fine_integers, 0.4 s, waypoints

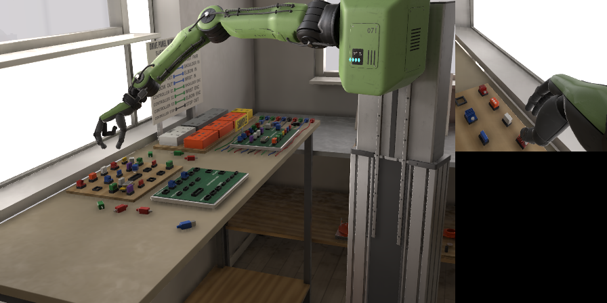R 407 -707 93, 24 13 -96, 70 -70 8, 29, tips 14 24 124, 23 69 125, 7 68 125, -10 40 66. Base. Camera 1311 617 545, -70 -65 -30, -67 74 -4
40722,-70697,9270,-28470,-11966,-4210,2924,1449,2442,12412,2331,6889,12502,670,6843,12495,-1022,4017,6567,0,0,0

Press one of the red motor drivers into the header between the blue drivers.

40746,-70796,4712,-28481,-11971,-4188,2887,1464,2430,12412,2329,6895,12500,668,6849,12492,-1024,4016,6577,2,0,0
